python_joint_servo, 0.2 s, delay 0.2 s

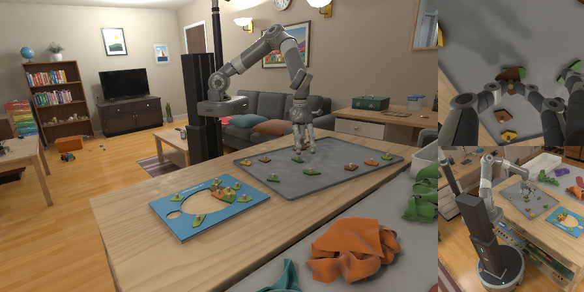R joints -32 53 -58 105 38 65 -18, 587 -96 88, -1 0 -100, 64 -77 0, 6, tips 0 -17 176, 30 95 176, 0 13 178, -30 94 176. Torso joints 791. Base. Camera 1021 -1159 476, -62 72 -32, 77 63 -8
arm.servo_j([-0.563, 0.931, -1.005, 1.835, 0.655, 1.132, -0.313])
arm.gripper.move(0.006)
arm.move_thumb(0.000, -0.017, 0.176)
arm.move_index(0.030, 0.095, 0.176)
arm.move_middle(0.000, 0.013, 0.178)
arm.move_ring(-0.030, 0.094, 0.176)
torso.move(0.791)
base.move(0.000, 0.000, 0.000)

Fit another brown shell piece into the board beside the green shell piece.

arm.servo_j([-0.340, 1.007, -1.056, 1.760, 0.686, 1.215, -0.230])
arm.gripper.move(0.000)
arm.move_thumb(0.000, -0.009, 0.172)
arm.move_index(0.030, 0.094, 0.177)
arm.move_middle(0.000, -0.002, 0.172)
arm.move_ring(-0.030, 0.095, 0.176)
